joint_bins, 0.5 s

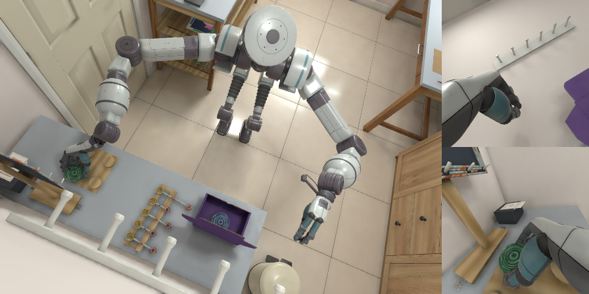R joints 131 68 -94 84 37 -64 135, 949 -657 20, 73 4 -69, 4 -100 -1, 54, tips 23 7 153, 21 107 155, 9 55 83. L joints 104 54 -36 100 37 -31 34, 962 319 291, 84 -22 -49, -47 13 -87, 0, tips 20 -50 153, 30 -65 155, 6 -64 154. Torso joints 194. Base. Camera 1173 -42 1285, -41 -1 -91, -29 95 12

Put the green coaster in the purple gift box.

138 132 139 149 133 102 121 83 128 128 128 128 128 128 128 129 124 127 128 128 128 128 128 128 0 128 128 128 128 128 128 128 128 128 129 128 128 128
